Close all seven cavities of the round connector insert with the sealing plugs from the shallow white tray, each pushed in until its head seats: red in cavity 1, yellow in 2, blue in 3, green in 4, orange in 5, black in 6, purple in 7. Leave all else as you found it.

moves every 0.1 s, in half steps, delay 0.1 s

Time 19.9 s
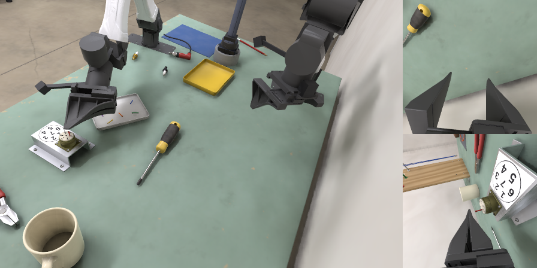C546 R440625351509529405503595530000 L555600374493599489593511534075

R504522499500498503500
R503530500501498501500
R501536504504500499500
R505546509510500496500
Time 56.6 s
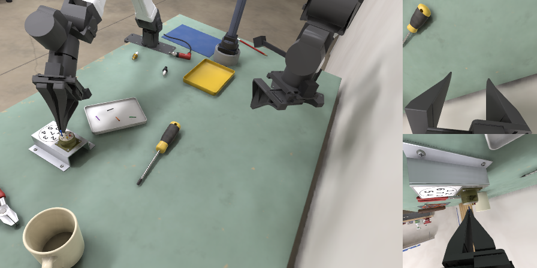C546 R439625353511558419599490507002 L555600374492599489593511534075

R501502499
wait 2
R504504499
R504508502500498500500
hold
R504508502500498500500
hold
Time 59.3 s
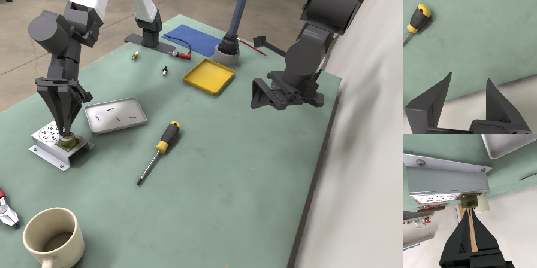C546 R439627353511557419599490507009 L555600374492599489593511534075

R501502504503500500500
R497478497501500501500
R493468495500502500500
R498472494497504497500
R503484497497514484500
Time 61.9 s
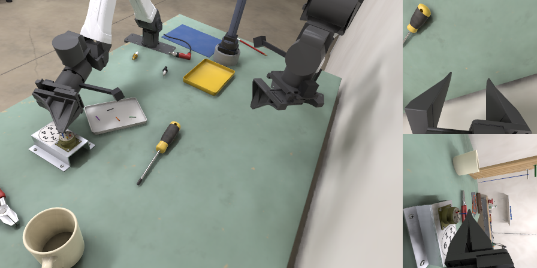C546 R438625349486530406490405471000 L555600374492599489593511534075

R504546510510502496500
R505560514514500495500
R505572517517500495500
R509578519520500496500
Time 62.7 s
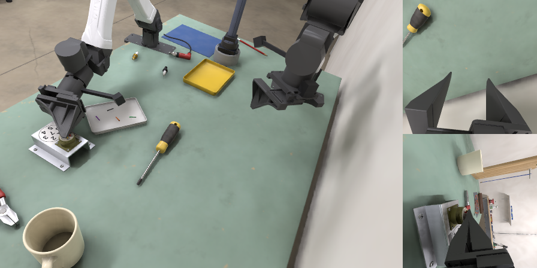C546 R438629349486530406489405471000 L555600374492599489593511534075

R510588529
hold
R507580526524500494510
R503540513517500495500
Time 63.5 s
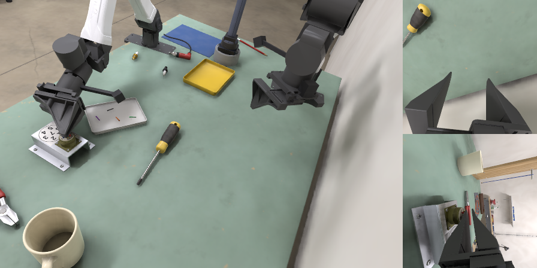C546 R439627349488534407489406467010 L555600374492599489593511534075

R526466533534490494500
R534468542540486491500
R543478555549482489500
R552492568558480484500
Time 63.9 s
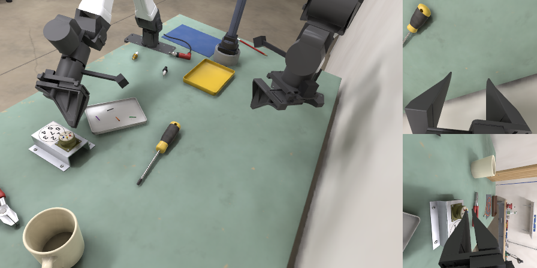C546 R444623357497558418488419443010 L555600374492599489593511534075

R560504577563478481500
R566512583566476479500
R568516586569474476500
R567524585567476473500
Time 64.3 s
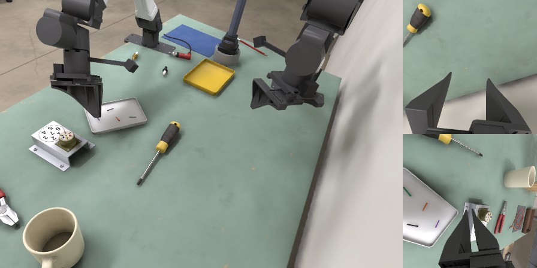C546 R456625372517586452490453412010 L555600374492599489593511534075

R563532580564478473500
R557534570557482474500
R546530552547484477500
R532524533532488482500
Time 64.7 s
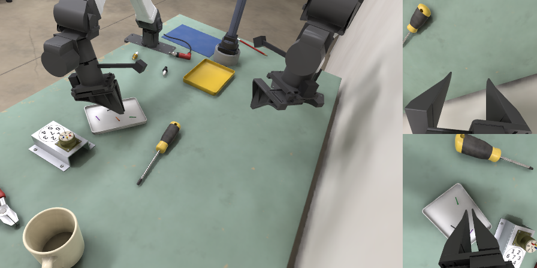C546 R467631388537593495499495400010 L555600374492599489593511535075

R520518517521494487500
R511512506512496492500
R506510500
R503508497501498499500
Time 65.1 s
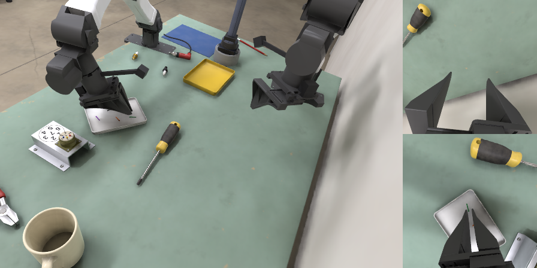C546 R471633391544589511504510401010 L555600374492599489593511534075

hold
hold
hold
R508516509506500498500
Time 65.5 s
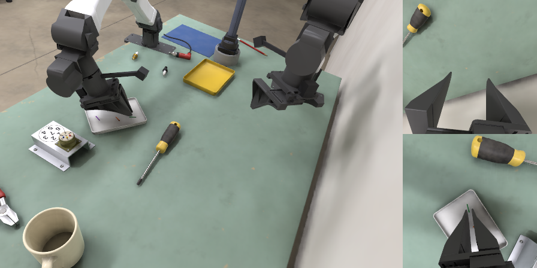C546 R470633390543590510504509400010 L555600374492599489593511534075

R511524512509498498500
R508520506
R504518502
R501524501503500500500
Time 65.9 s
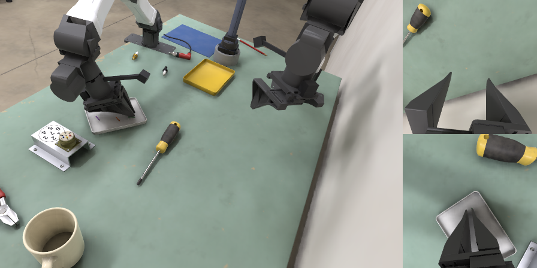C546 R472635392544589512505512401010 L555600374492599489593511534075

R500528503
R500528503
hold
hold
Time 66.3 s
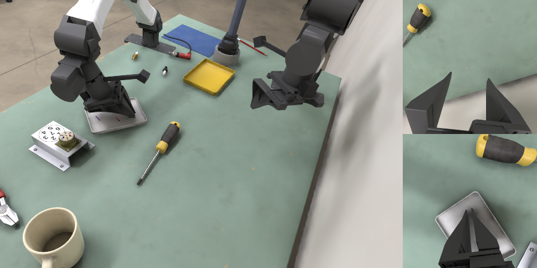C546 R472635391545589512504511401010 L555600374492599489593511534075

hold
R500516506504498502500
R500504503
R497504497503500503500
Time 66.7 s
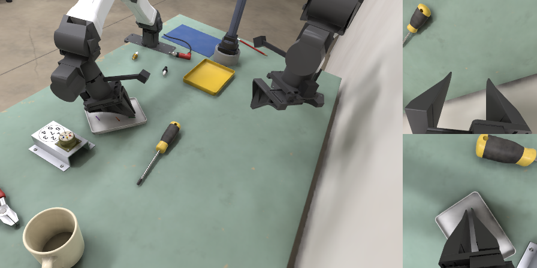C546 R472635392545589512505511401010 L555600374492599489593511534075

R495508491500502506500
R495514494500502506500
R497522497
R499522501
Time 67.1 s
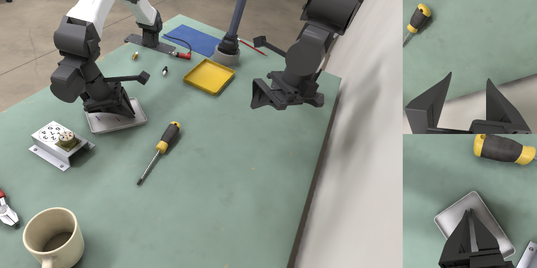C546 R471636391544589512503512401010 L555600374492599489593511535075

R500522503
hold
hold
R499510501504500502500
R497500500
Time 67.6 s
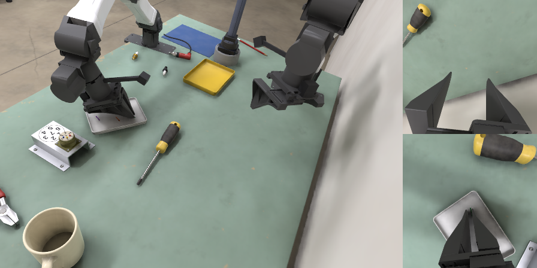C546 R471636391544589511503511401010 L555600374492599489593511534075

R496498496501500504500
R493500493498500507500
R495510494
R499514499498500504500
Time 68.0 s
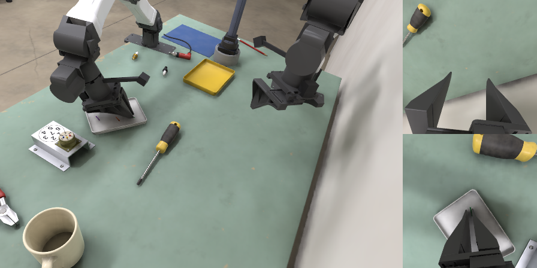C546 R471636390542590513502513401010 L555600374492599489593511534075

R499518499
R499522499
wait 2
R497508497
R497500497503502503500
R496500496501502504500
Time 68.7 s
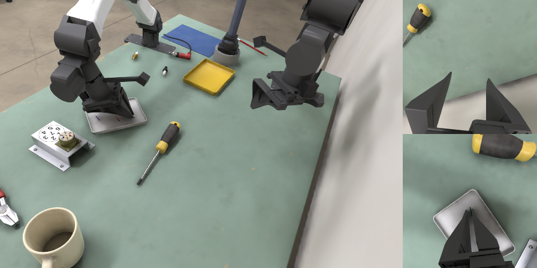C546 R471635391542590512502512401010 L555600374492599489593511534075

R495504494500500506500
R498514494
R500518497
R500518500
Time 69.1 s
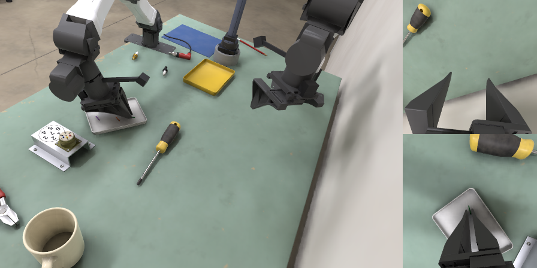C546 R470636390540591512501512401010 L555600374492599489593511534075

R501520501
R501520501
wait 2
R501520501503500500503
R501520501503500500503
R503520500503500503493
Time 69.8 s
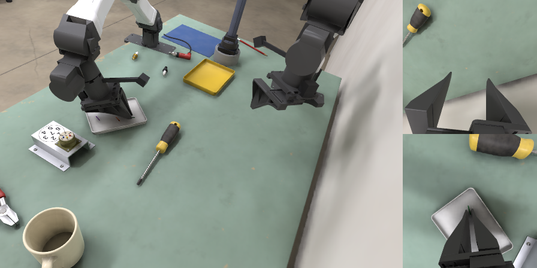C546 R470636390541591511501511401013 L555600374492599489593511534075

R500520500
R500520503504500502500
hold
R500520503
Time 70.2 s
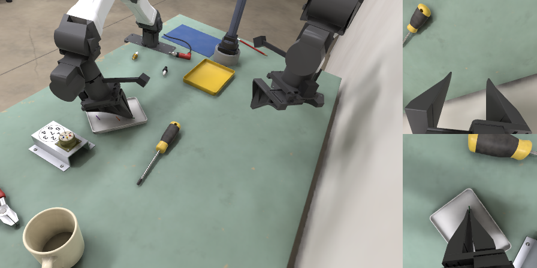C546 R470636390541591510500511401003 L555600374492599489593511534075

hold
hold
R492502494491492502497
R483486483479486503500
R475474472463474506500
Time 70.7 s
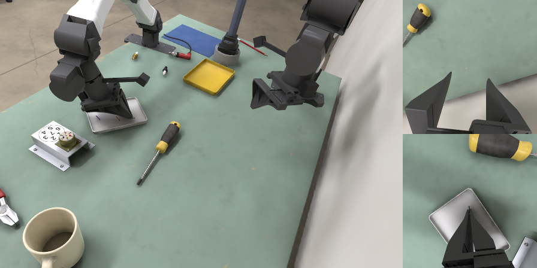C546 R469636389540591508503508400002 L555600374492599489593511534075

R463464461448466511506
R451456447431454518500
R443452438421446525500
R437454435414438536500
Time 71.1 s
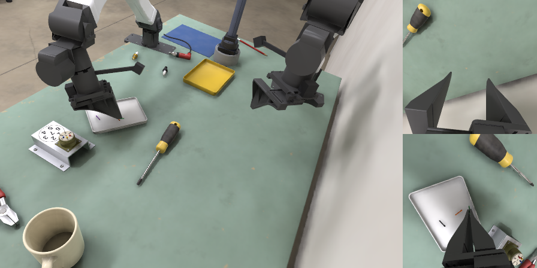C546 R462630381534593483529473408002 L555600374492599489593511534075

R436462437417436544500
R437470438420438552500
R443476438424444556500
R447480443430452559500
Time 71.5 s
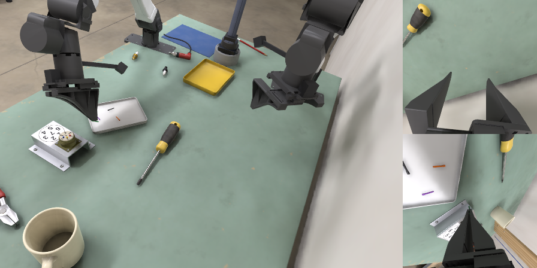C546 R450623367521580444573449455002 L555600374492599489593511534075

R449484449437458561500
R456494456444466557500
R465500464454474551500
R473506473464480540500
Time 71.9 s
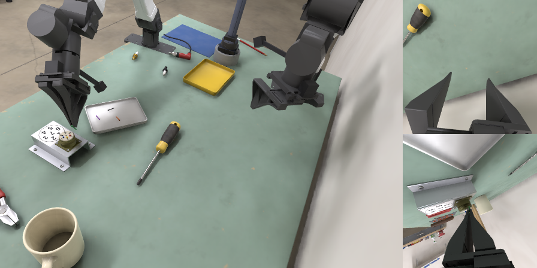C546 R441622357513557419596473496002 L555600374492599489593511534075

R477508480474488531500
R481504482480494523500
R477500483482500519500
hold
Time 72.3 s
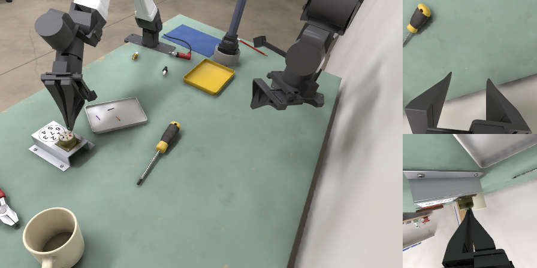C546 R440626357515550415599486509003 L555600374492599489593511535075

R476486473
hold
R472484474486506515500
hold
hold
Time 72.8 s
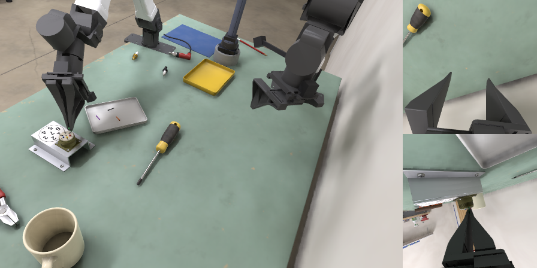C546 R441627357515550414599487510003 L555600374492599489593511534075

hold
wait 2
R473484473488506513510
R473484473488506513507
R479486479488506511500
